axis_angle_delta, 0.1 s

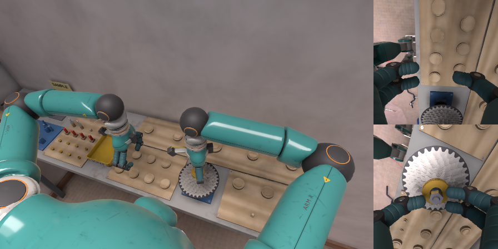R 339 -51 122, 0 2 -100, 90 43 1, 26, tips 0 -22 130, 12 21 131, -12 21 131. L 309 172 140, -1 2 -100, 100 -1 -1, 45, tips 0 32 130, 12 -30 131, -12 -31 131. Base. Camera 13 -206 749, 59 31 -74, 36 -93 -10

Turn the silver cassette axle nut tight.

right position: 0.2 0.1 0.1; rotation: 0.00 -0.03 1.00 27.3; gripper: 2.7; thumb: 0.0 0.1 0.0; index: 0.0 0.0 0.0; middle: 0.0 0.0 0.0
left position: 0.0 0.0 0.0; gripper: 4.6; thumb: 0.0 0.1 0.0; index: 0.0 -0.1 0.0; middle: 0.0 0.0 0.0
base: 0.0 0.0 0.0
